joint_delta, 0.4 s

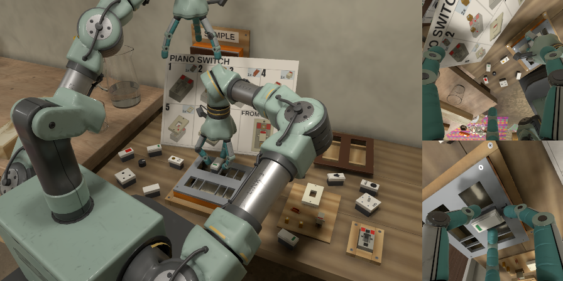R joints 112 8 -100 89 -97 102 -86, 459 26 73, -5 0 -100, 67 -74 -3, 40, tips 0 -29 146, 24 14 146, -25 14 146. L joints 137 6 -132 31 -100 151 -134, 549 169 341, 0 0 -100, 0 -100 0, 142, tips 0 82 147, 71 -41 147, -71 -41 147. Torso joints 188. Base. Camera -144 -448 707, 62 51 -59, 61 -79 -4

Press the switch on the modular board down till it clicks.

R511503504501506508496496t500505501i498498501m504497501 L500500500501500500501500
